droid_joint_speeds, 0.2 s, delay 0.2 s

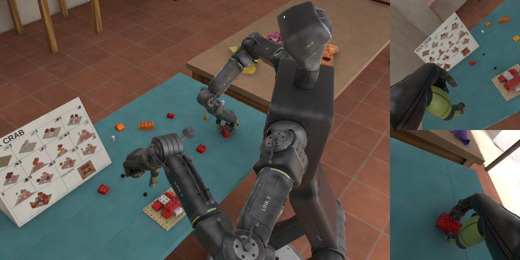R joints 67 57 -111 102 -100 89 20, 278 -356 23, 0 0 -100, -86 -52 0, 29, tips 15 24 125, 24 68 126, 7 68 125, -10 40 66, -21 39 60. L joints 57 82 -43 128 84 -69 19, 401 287 335, 0 0 -100, -90 44 0, 22, tips 15 -21 124, 15 -73 125, 6 -44 74, -10 -40 66, -22 -40 59. Torso joints 477. Base. Camera 93 977 1164, 18 -74 -65, -96 -27 4

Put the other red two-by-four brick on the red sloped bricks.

[0.06, 0.06, 0.02, 0.10, 0.03, 0.08, 0.03, 0.89, 0.000, 0.027, -0.008, -0.001, -0.020, -0.008, 0.000, -0.020, -0.007, 0.000, 0.000, -0.012, 0.004, 0.003, -0.009, 0.00, 0.00, 0.00, 0.00, 0.00, 0.00, 0.00, 0.76, 0.000, 0.000, 0.000, 0.000, 0.000, 0.000, 0.000, 0.000, 0.000, 0.000, 0.000, 0.000, 0.000, 0.000, 0.000, 0.000, 0.000, 0.000, 0.00]
